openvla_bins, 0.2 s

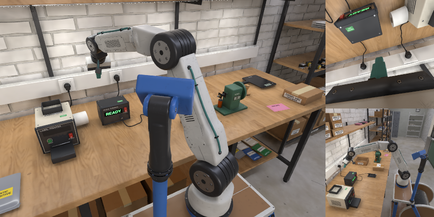R -338 -172 1114, -24 53 81, -90 18 -39, 0. Camera 699, 1 -86 -51

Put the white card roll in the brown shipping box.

117 132 128 113 144 142 85
